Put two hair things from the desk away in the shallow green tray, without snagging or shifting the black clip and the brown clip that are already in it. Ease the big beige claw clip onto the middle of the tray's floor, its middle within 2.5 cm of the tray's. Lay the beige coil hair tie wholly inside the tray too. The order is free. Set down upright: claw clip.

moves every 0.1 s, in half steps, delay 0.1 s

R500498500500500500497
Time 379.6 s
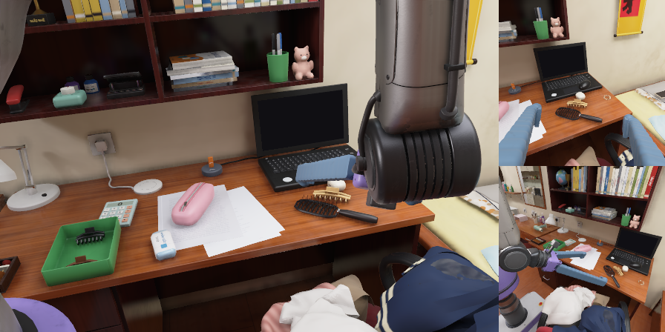C526 R550597418512554583596515476190e514433326

R503500505498496498500
R508502512497492493486
R512504521496488489500
R515508527494482487466
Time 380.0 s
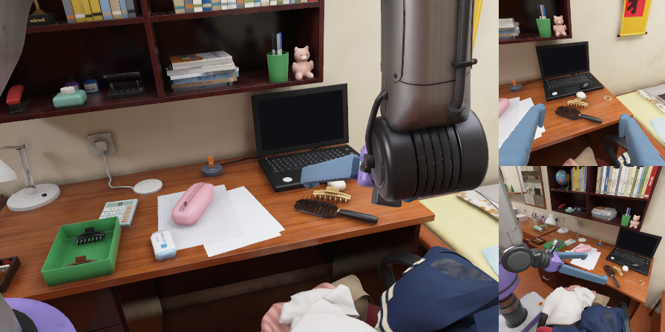C526 R551598420511555583597511480174e515434327

R518510534493478484500
R523512541491474480460
R524514545490472478461
R526514546490472478460
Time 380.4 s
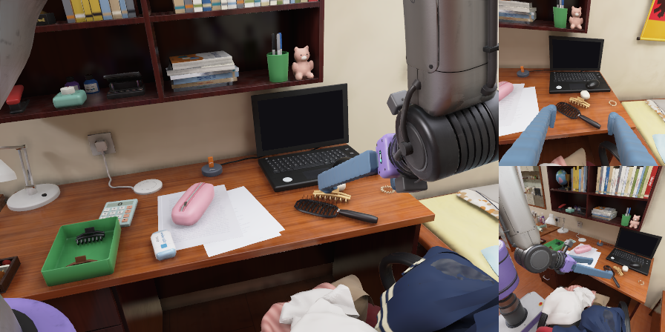C526 R555601428503559581600498498111e516436332

R528514546490472476469
R526512546492472476476
R526514546492474476500
R527512544492474476500
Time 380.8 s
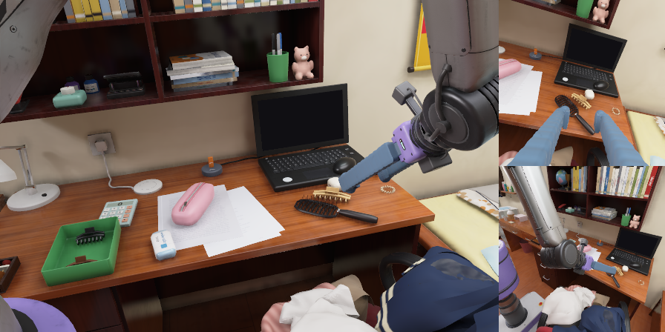C526 R561604438495565576596482521061e517440340

R525512543490472476500
R527514544490472476500
R528514546490472476500
R528514546492472476500
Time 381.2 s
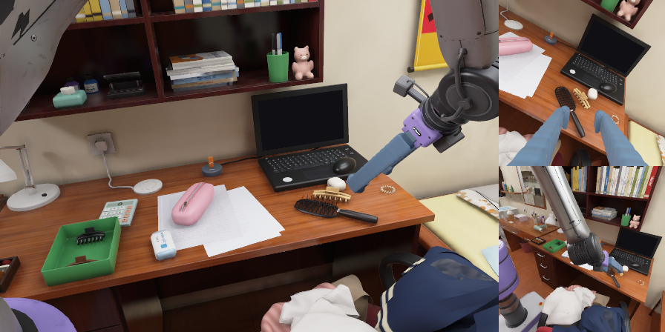C526 R567608447491571570585469543061e518444348

R526514546492472476500
R527512544492474476500
R527512544492474476500
R526514546492472476500
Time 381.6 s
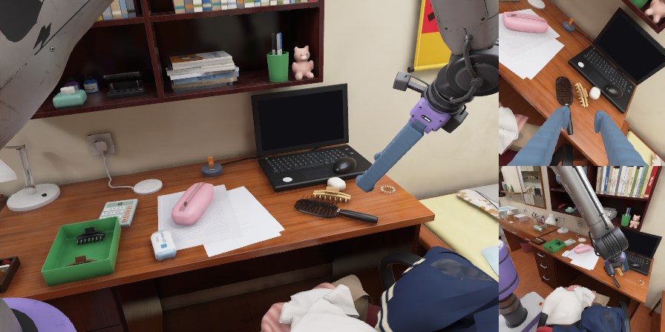C526 R573611457488577562567460562061e519449357

R528514546490472476500
R528514546490472476500
R529512544492474476500
R527514544492474476500
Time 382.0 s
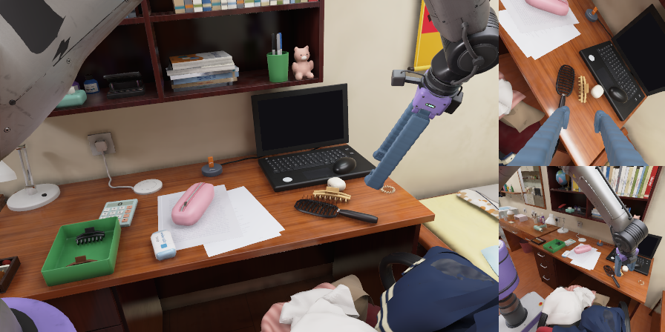C526 R579615467489584553544456578061e519456367

R527512544493472474500
R526514547493472474500
R528514546492472476500
R529514544492472476500
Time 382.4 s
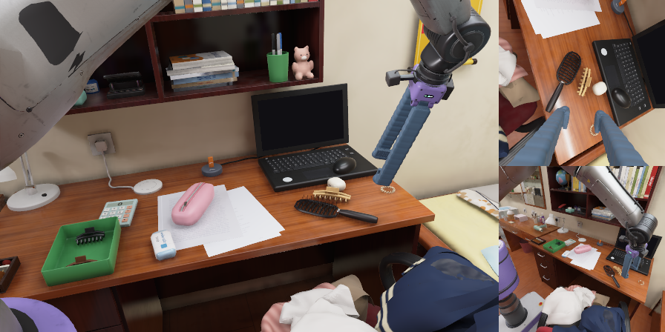C526 R585618477492589546518456588061e519463376

R529514544493472474500
R528514546493472474500
R528512546493472474500
R529516544492472476500
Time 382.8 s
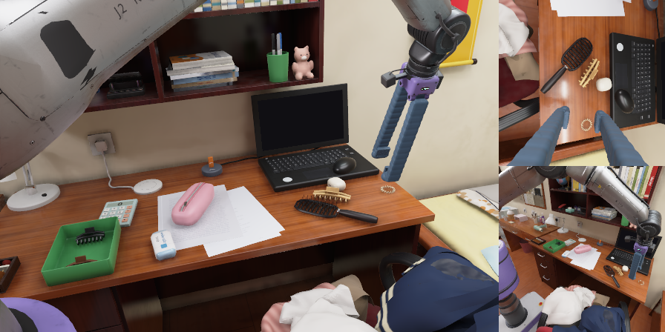C526 R591622487498592538491462592061e518472385

R527518544492472476500
R529522542493472474500
R527526540493472474500
R526528537493472474500
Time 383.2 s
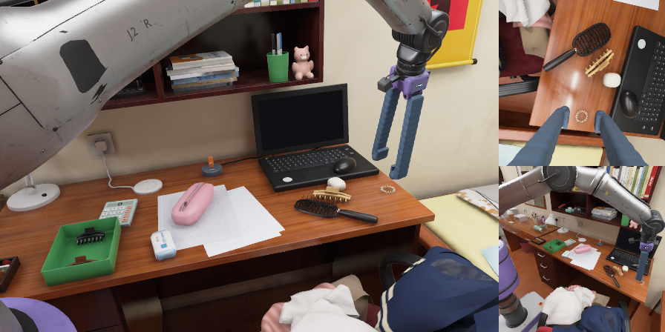C526 R597626496506594532464472589061e516483394

R526534533493472474500
R523536531492472476500
R522538526492472476500
R518538522494474479500
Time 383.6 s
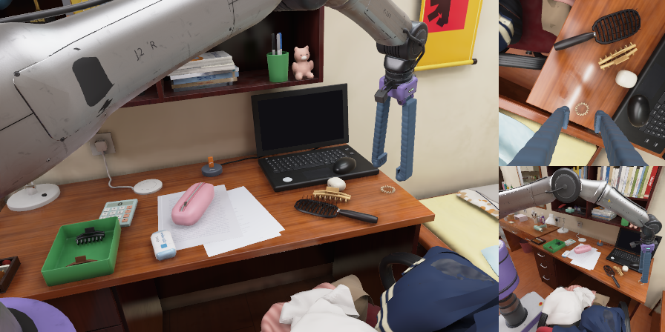C526 R602634503515595528442485580061e514494402

R513532517495478481500
R512526510495484483500
R509520508496488487500
R505514507498490489500
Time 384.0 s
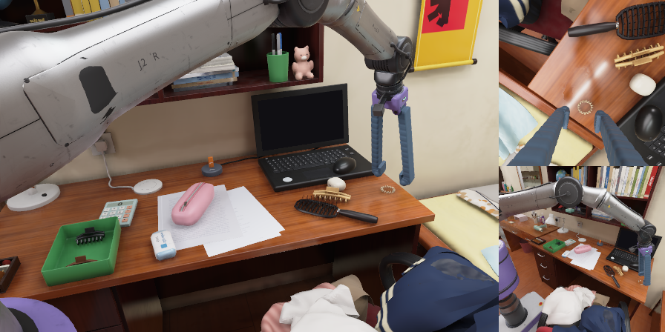C526 R605642507522594527429497571061e512500406

R504508501499494494500
hold
hold
hold
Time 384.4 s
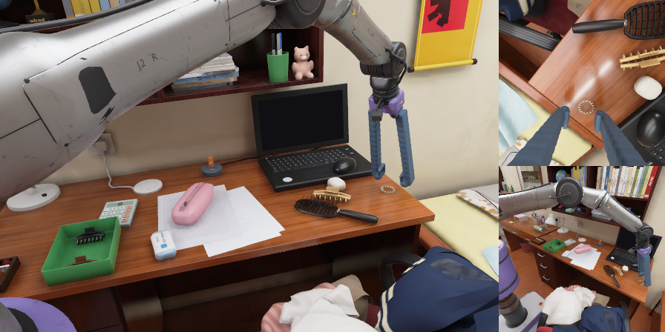C526 R605644507525593527426500568061e512500407

hold
R498496498
R498494498
hold
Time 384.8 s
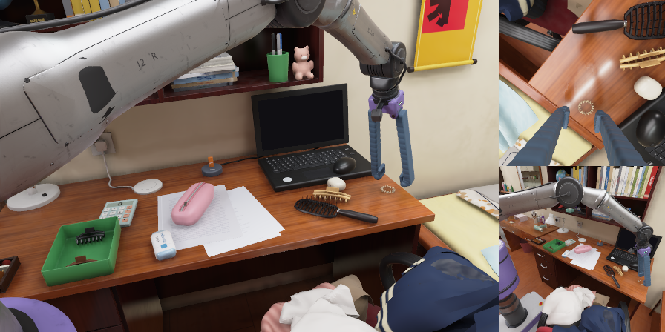C526 R605644507525593527427500568061e511500407

hold
R502498500500500500474
R500504502
R500514502
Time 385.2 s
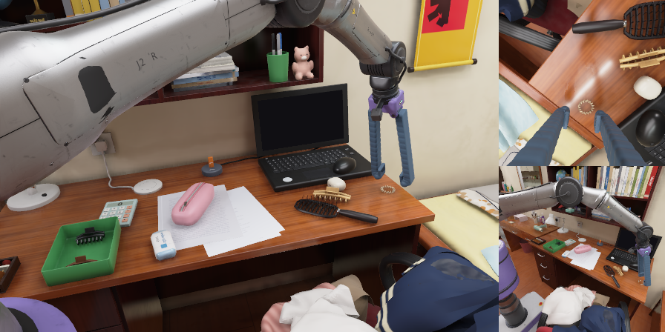C526 R605643507525593527427500568054e511500407

R500522502
R501522504
R502516502500500500500
R500510500
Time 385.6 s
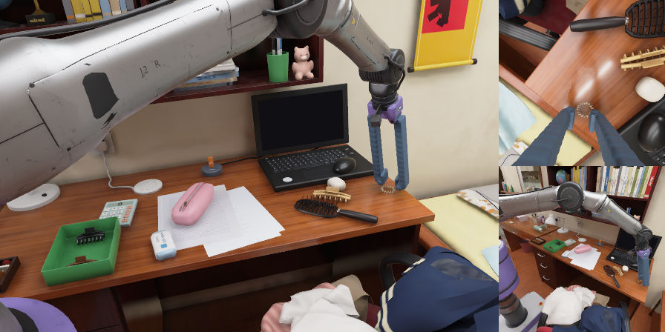C526 R605648508525593526427500568035e512504408

R498510498
R498510500
R498506502
R495504503
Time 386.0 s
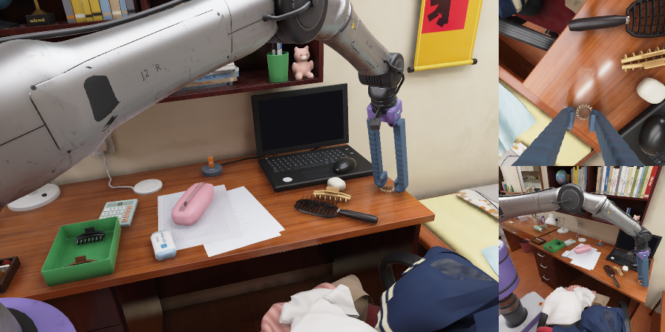C526 R605650509524593527427500568035e512506409

R495506503
R493508505
R493510503
R493510503
